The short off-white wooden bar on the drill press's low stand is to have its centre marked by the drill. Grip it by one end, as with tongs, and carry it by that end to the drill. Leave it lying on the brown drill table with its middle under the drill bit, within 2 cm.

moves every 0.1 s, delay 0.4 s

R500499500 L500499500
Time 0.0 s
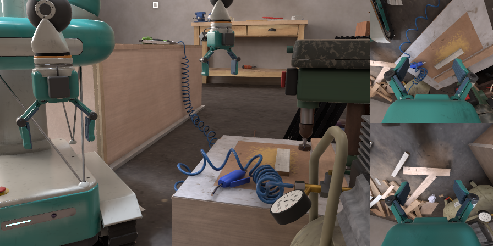C513 R443544402500600500588500548096e408423402 L527522520500600500588500548096e502396523

hold
L500498500
R500498500e499500501 Le497501500
Re498500501 Le495502499
Re498501502 Le494502499
Re497501502 Le493502499
R499498501e497502502 Le492503499
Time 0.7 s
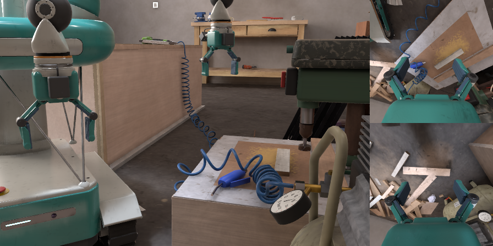C513 R443544402500600500588500548096e408423402 L527522520500600500588500548096e502396523

Re496502502 Le491504499
R500498500e496503503 Le490504499
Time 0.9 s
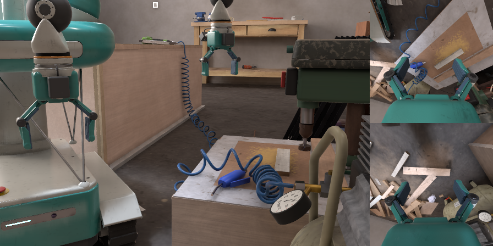C513 R443544402500600500588500548096e408423403 L527522520500600500588500548096e500397522

Re495503503 Le489505499
Re495504503 L500498501e488506498
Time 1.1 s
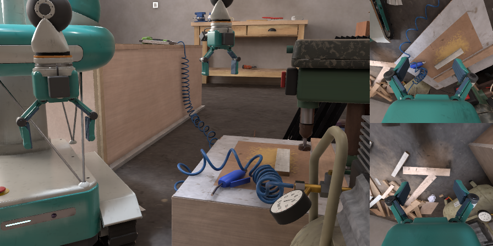C513 R443544402500600500588500548096e407423403 L527522520500600500588500548096e499398522

Re494504504 Le487507498
Re494505504 Le487508498
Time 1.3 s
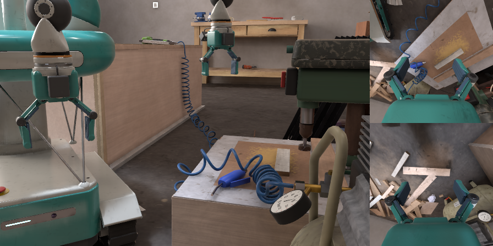C513 R443544402500600500588500548096e406424404 L527522520500600500588500548096e497399522

Re494505504 Le487508498
Re494505504 Le488508498
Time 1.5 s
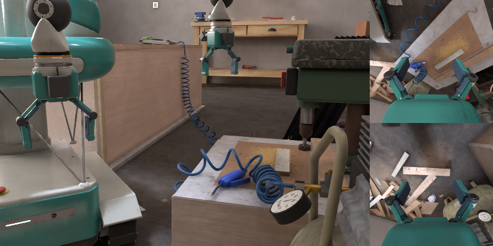C513 R443544402500600500588500548096e405425405 L527522520500600500588500548096e494400522

Re494506504 Le488509498
Re493506504 Le488510498
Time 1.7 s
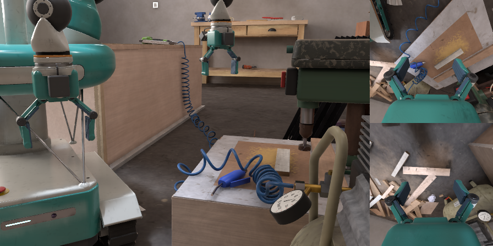C513 R443544402500600500588500548096e403426405 L527522521500600500588500548096e491402521

Re493507504 L500499500e488510498
R500499500e493507504 L500499500e488510498
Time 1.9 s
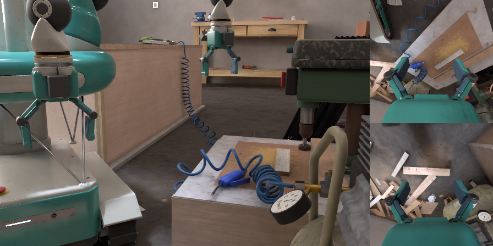C513 R443544402500600500588500548096e402427406 L527522521500600500588500548096e488403521

Re493507505 Le488511498
Re493508505 Le488512499
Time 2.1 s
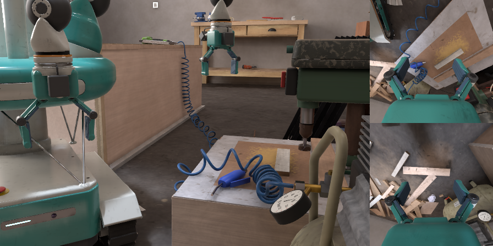C513 R443544402500600500588500548096e400428407 L527522521500600500588500548096e485405520

Re494507504 Le490510499
Re495506503 Le493508499
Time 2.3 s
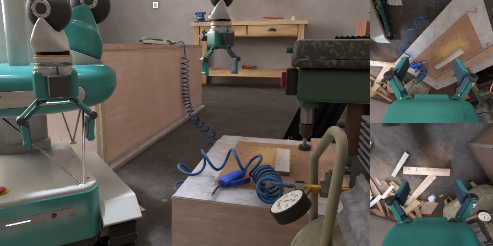C513 R443544402500600500588500548096e399429408 L527522520500600500588500548096e482407520

R500500500e497505502 L500500500e495507499
Re497505502 Le496506499
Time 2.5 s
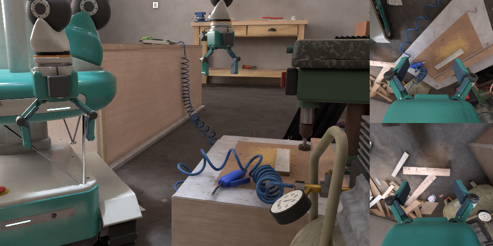C513 R443544402500600500588500548096e397431410 L527522521500600500588500548096e479410520

hold
hold
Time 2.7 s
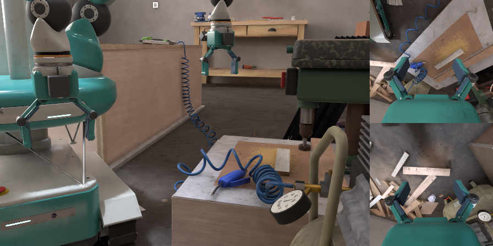C513 R443544402500600500588500548096e396432410 L527522521500600500588500548096e478411519

hold
hold
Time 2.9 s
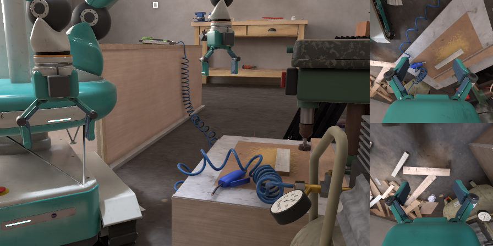C513 R443544402500600500588500548096e395433411 L527522521500600500588500548096e476413519

L507506490503504500460
L514513478506508500500
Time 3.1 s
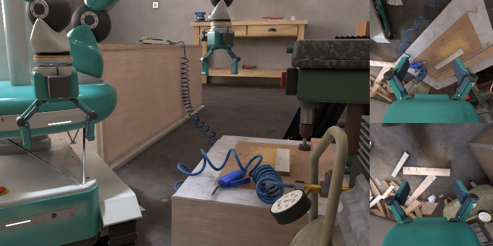C513 R443544402500600500588500548096e395433411 L527522520500600500588500548096e476413519

R500500500 L519519470507510501500
L521521467508512501500
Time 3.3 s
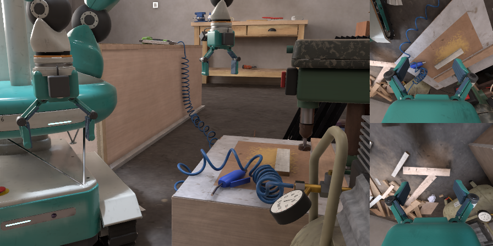C513 R443544402500600500588500548096e395433411 L527522520500600500588500548096e476413519

L523523465509513501500
L523523465509513501500
